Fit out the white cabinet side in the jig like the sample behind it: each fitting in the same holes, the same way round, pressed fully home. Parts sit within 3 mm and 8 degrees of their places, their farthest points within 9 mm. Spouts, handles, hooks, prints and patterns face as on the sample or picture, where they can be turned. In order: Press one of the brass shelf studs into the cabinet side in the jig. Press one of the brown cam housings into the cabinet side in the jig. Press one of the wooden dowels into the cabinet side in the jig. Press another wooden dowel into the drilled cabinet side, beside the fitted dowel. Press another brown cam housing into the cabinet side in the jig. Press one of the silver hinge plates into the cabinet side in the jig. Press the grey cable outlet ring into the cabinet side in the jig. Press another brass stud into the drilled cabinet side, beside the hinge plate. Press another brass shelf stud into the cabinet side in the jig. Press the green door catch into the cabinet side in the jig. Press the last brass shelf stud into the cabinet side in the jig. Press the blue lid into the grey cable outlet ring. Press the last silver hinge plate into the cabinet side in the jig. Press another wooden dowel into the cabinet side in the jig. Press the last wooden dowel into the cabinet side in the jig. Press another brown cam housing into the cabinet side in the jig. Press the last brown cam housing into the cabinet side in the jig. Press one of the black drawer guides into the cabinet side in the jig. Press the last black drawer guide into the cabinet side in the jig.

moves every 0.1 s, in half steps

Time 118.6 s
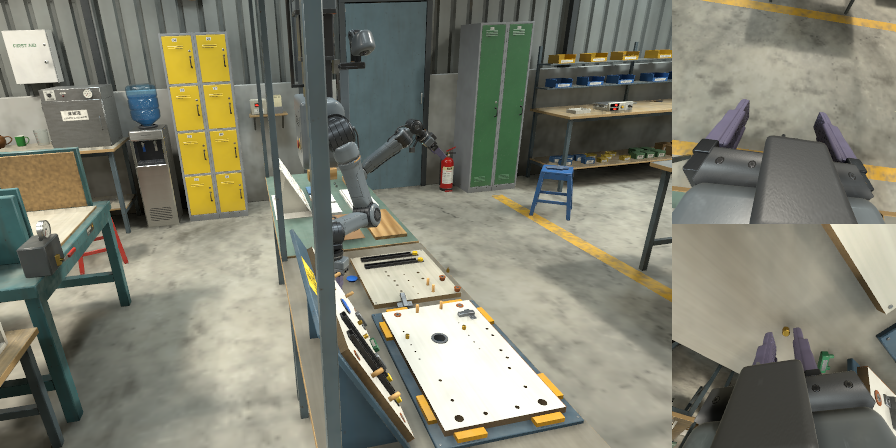C522 R491698585499600500590501457027e525657662 L630635810567572517518507402094e521650792

hold
hold
R501510498
R504522498501500498500
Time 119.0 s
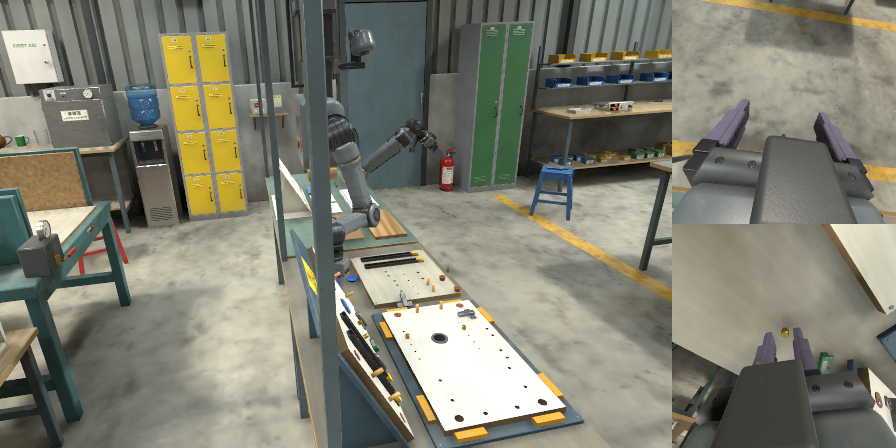C522 R492698584499600500590501457027e524658663 L630635810567572517518507402094e521650792

R504528498
R501526498
R500516500
hold
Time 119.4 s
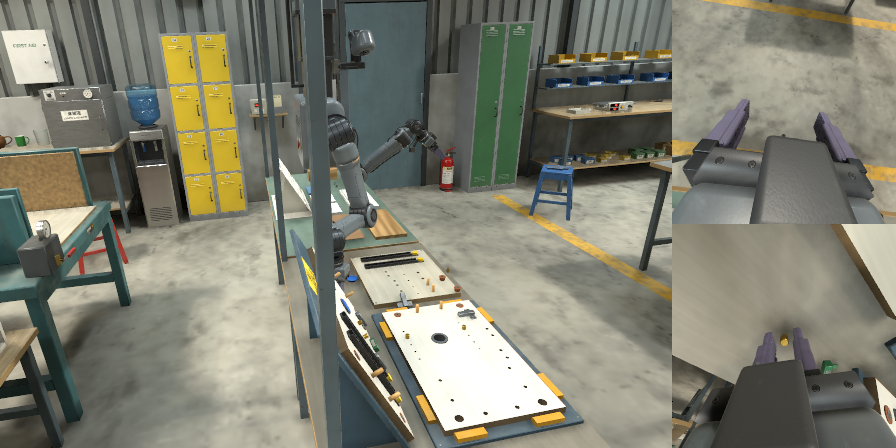C522 R492704584500600500590500457027e522658664 L630635810567572517518507402094e521650792

hold
R500498500498500499473
hold
R500500500500500500500
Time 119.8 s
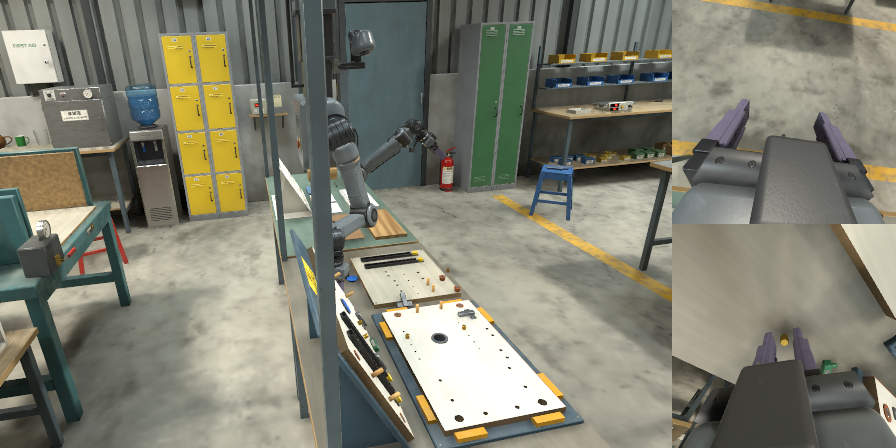C522 R492703584500600500590500457025e522658664 L630635810567572517518507402094e521650792

hold
hold
hold
hold
hold
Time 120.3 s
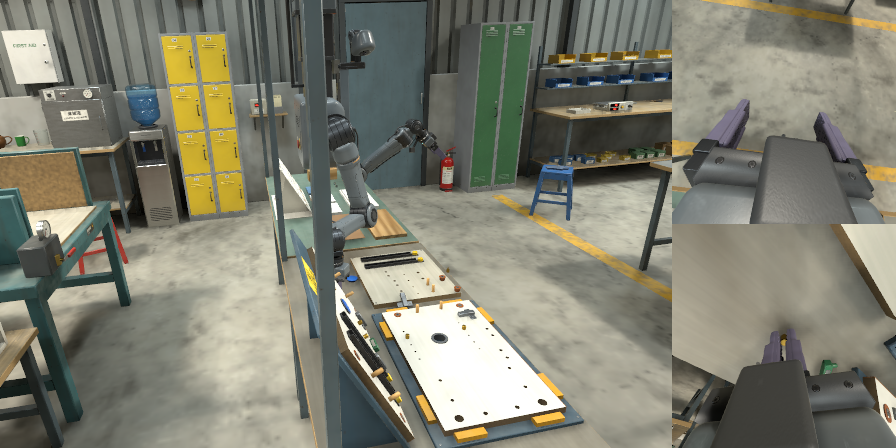C522 R492703584500600500590500457010e522658664 L630635810567572517518507402094e521650792

R512488491498502499500
R527476481496506500500
R554468465492510498500
R573464452489514496500
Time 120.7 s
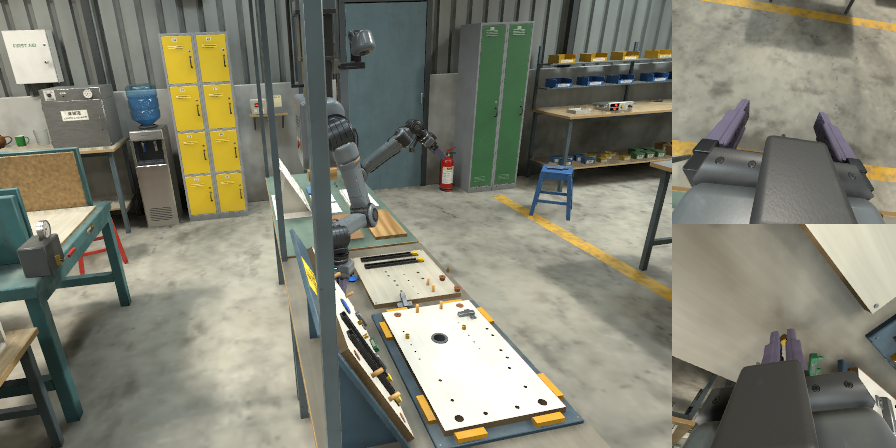C522 R498699580501600497588497453010e523658663 L630635810567572517518507402094e521650792

R582462444487518495500
R583462443489522496500
R581464439490522494500
R579466433491522492500
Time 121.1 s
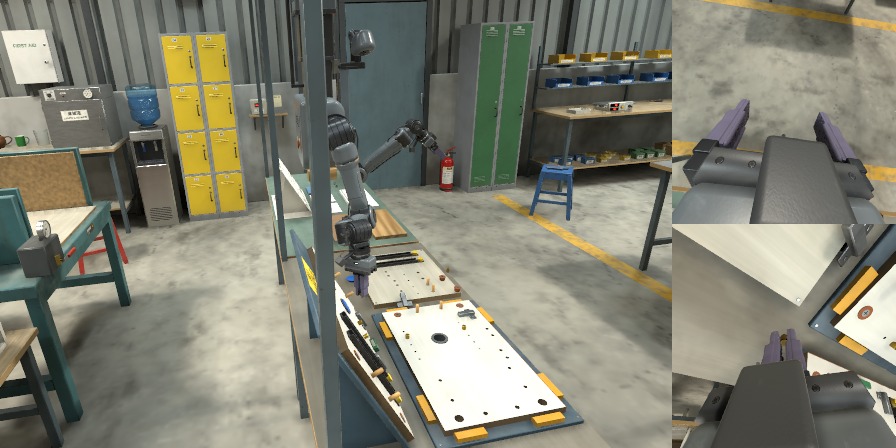C522 R516691567503599488580490440010e521659657 L630635810567572517518507402094e521650792

R577470429492526493500
R574472427492528493500
R568474424495530492500
R566478421498534492500
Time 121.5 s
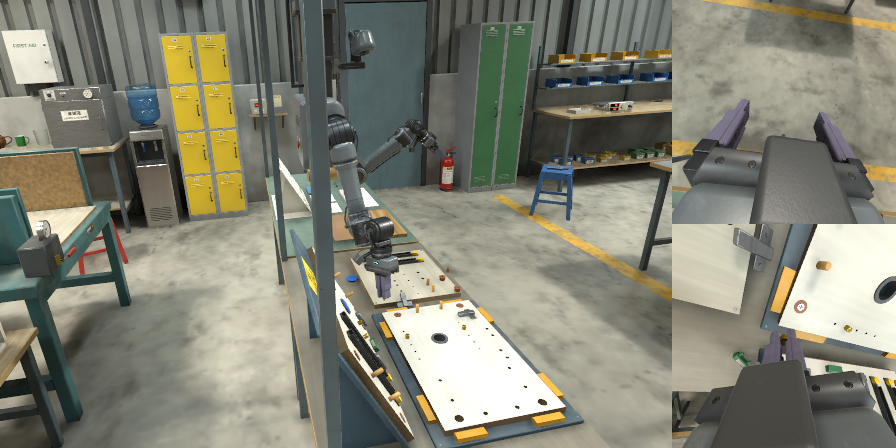C522 R533685551505598482565484426010e517658643 L630635810567572517518507402094e521650792

R558484418501534491500
R548488419502534492500
R537494422505536496500
R529500424507536497500
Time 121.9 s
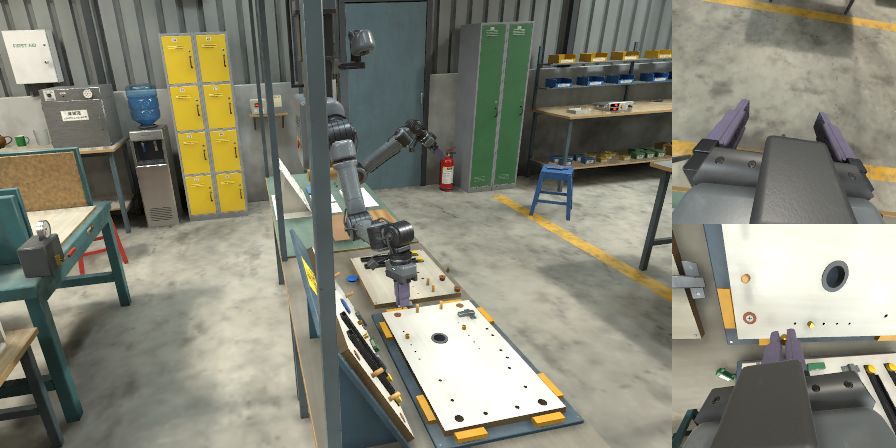C522 R544682534504599483542483411010e516653624 L630635810567572517518507402094e521650792

R522504427509536496500
R516506430509536496500
R509510431510534499500
R503514432512534500500
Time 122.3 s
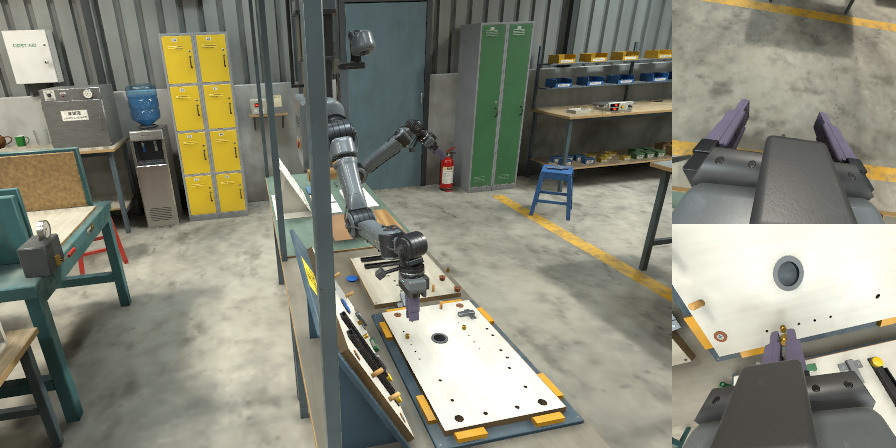C522 R547684518502600490516490402010e517643607 L630635810567572517518507402094e521650792

R499516434512534500500
R498516441512532500500
R497514454509524501500
R496510467506518501500
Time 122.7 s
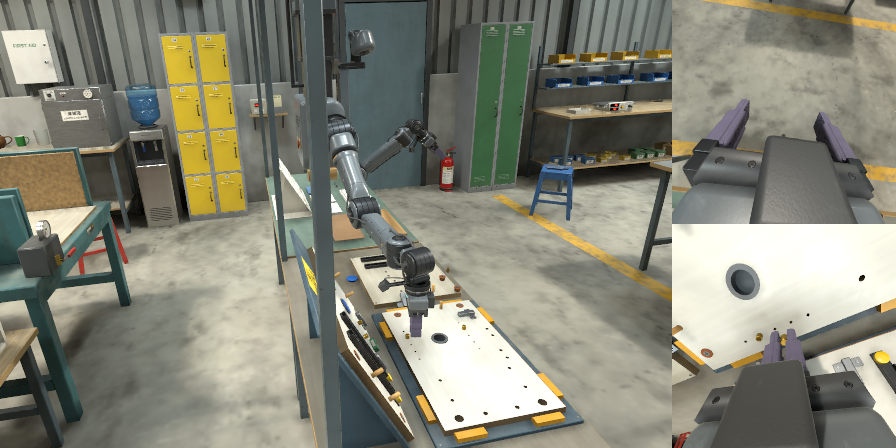C522 R547687505500600499493499400010e519627592 L630635810567572517518507402094e521650792

R498506485
hold
hold
hold
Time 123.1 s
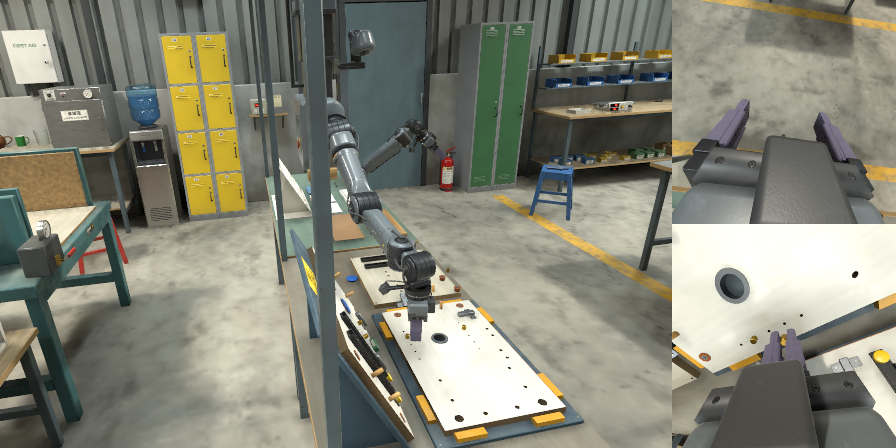C522 R547688503499600500489500401010e519623589 L630635810567572517518507402094e521650792

R500500500 L500502500
R500510500e500508500 L500510500e500510500
R500524500e500522500 L500524500e500524500
R499532502e500532500 L500532500e500532500
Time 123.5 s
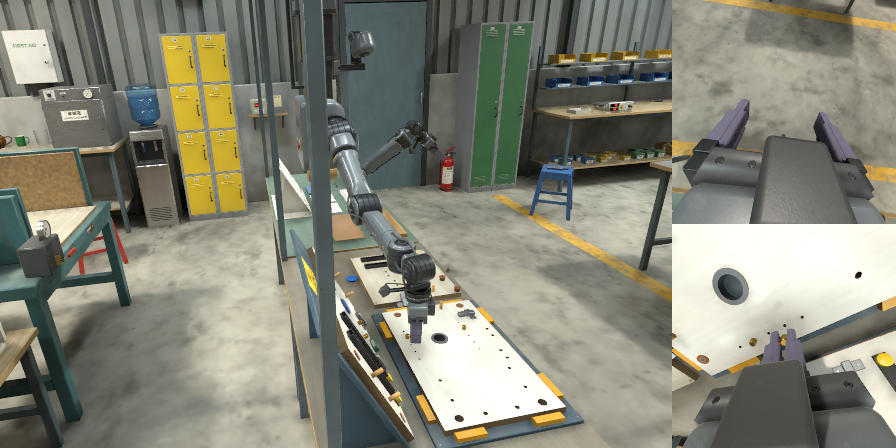C522 R547689503499600500489500401010e519625589 L630637810567572517518507402094e521653792

R500526500e500528500 L500526500e502528501
R500514500e500514500 L500512500e502516501
R501502498
L500500500
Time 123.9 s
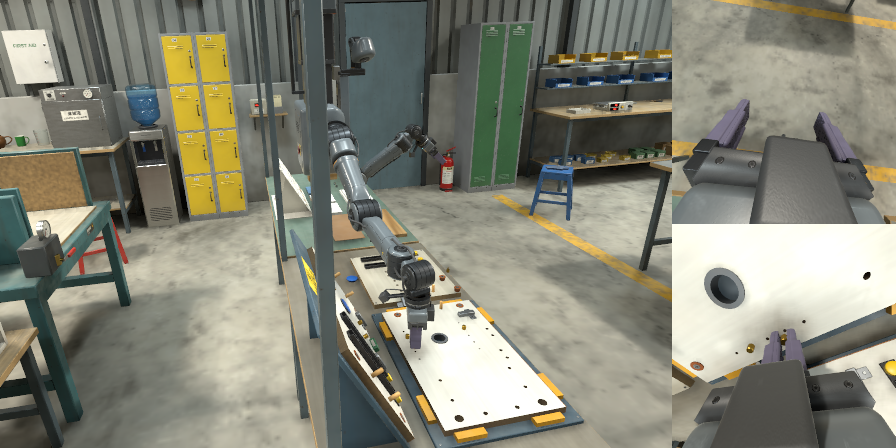C522 R547694503499600500489500401010e519629589 L630641810567572517518507402094e521656792

hold
hold
hold
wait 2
R501502498499500497500
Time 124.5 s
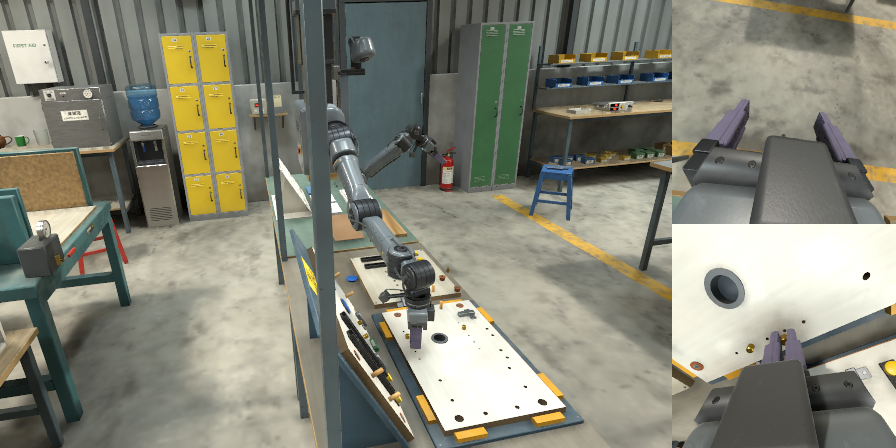C522 R547694503499600500489500401010e519629589 L630642810567572517518507402094e521656792

R503506499
R503508499
R501508498
R498508499
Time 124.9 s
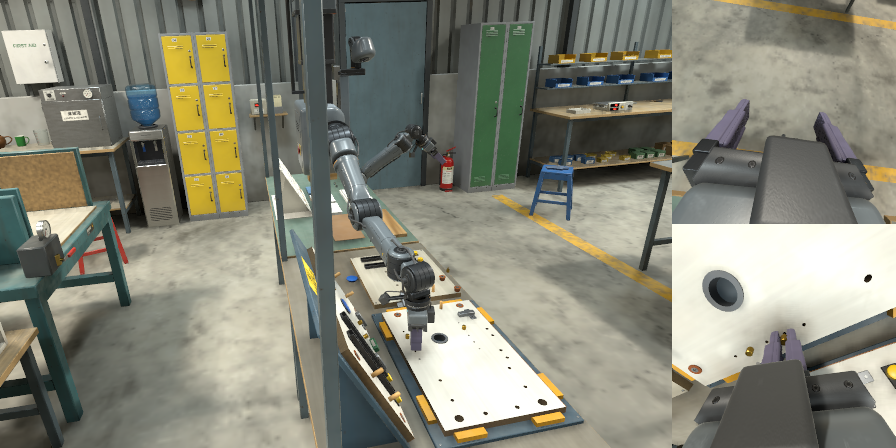C522 R547695503500600500489500401010e519628588 L630642810567572517518507402094e521656792

R500508500
R501510503
R501510503
R500518504
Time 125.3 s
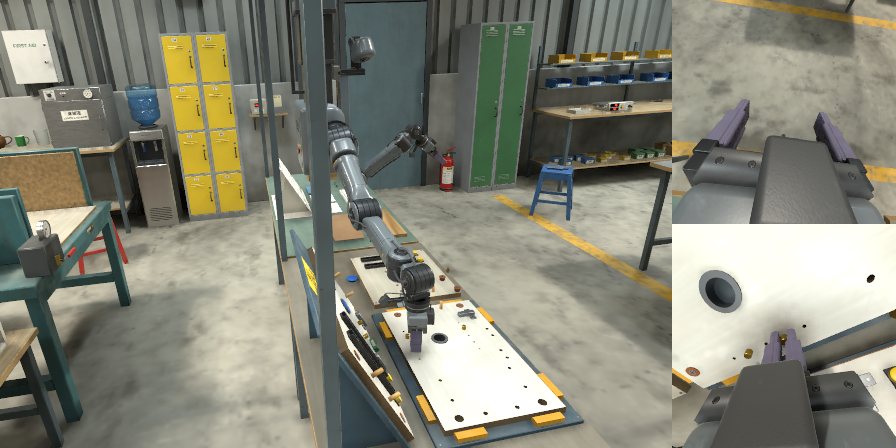C522 R547697503500600500489500401010e519628588 L630642810567572517518507402094e521656792

R498524508
R497526510503500499500
R498526511
R498522511
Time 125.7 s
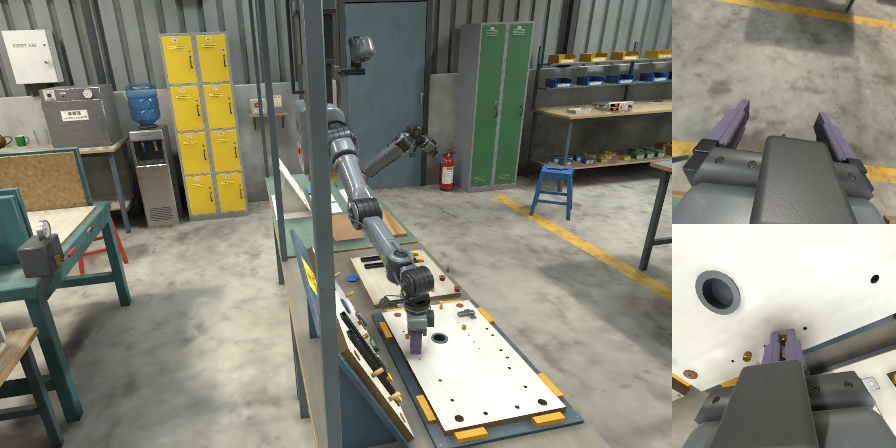C522 R547698503501600500489500401010e519628588 L630642810567572517518507402094e521656792

hold
R498522511502500501500
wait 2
R499512506500500500500
R499504502500500500510
